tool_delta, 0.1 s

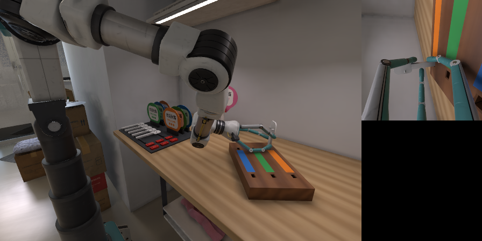R 355 303 627, 96 28 -4, -22 82 53, 32, tips 0 -22 199, 19 11 200, -20 11 199. Base. Camera 1209, -1 31 95, 100 4 0

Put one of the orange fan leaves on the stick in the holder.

R499499490500500500502t500498500i502501500m500500500 B500500500
